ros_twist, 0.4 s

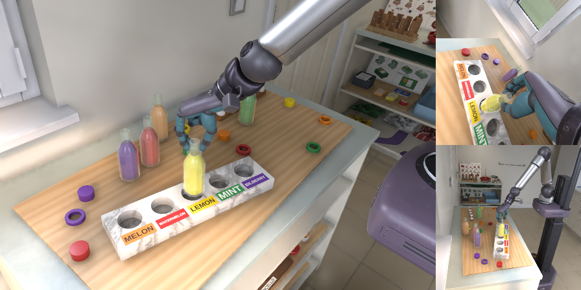R 507 217 1034, 0 0 -100, 89 46 0, 15, tips 15 31 124, 24 62 126, 7 59 125, -10 42 56, -22 42 51. Base. Camera 86 649 1491, 51 -62 -60, -73 -68 7

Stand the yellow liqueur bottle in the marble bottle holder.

twist: {linear: {x: 0.002, y: 0.002, z: -0.024}, angular: {x: 0.00, y: 0.00, z: 0.00}}
gripper: {position: 0.000}
thumb: {thumb_x: 0.000, thumb_y: 0.000, thumb_z: 0.000}
index: {index_x: 0.000, index_y: 0.000, index_z: 0.000}
middle: {middle_x: 0.000, middle_y: 0.000, middle_z: 0.000}
ring: {ring_x: 0.000, ring_y: 0.000, ring_z: 0.000}
little: {little_x: 0.000, little_y: 0.000, little_z: 0.000}
cmd_vel: {linear: {x: 0.000, y: 0.000}, angular: {z: 0.000}}
